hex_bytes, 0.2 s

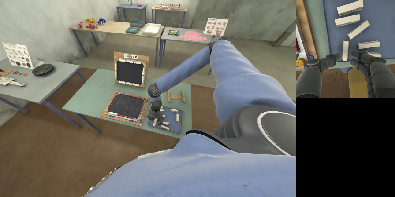R 58 810 369, 2 100 -1, 93 -2 -37, 28, tips 0 -26 177, 15 24 178, -15 25 178. Base. Camera 872, 0 80 60, 100 0 0

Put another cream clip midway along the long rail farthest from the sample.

8257FD868800800800D0D8008008008008008008008008008018007FE
